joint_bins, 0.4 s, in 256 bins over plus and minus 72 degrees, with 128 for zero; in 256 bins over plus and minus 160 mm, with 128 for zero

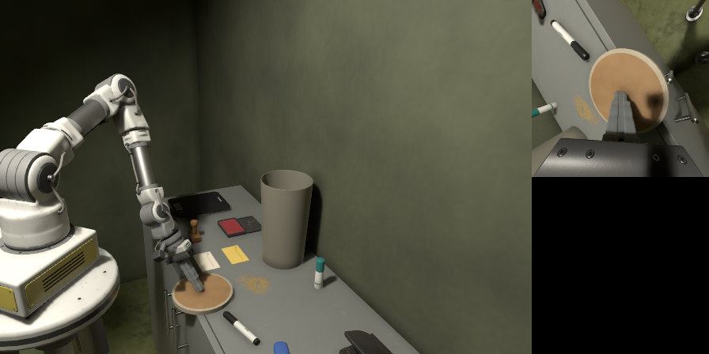R joints -7 68 -30 131 7 -20 -13, 288 -248 29, 1 -50 -86, -2 86 -50, 0. Torso joints 417. Camera -599 -723 783, 88 28 -38, 32 -95 3

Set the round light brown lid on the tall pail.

106 133 123 132 148 131 128 0 128
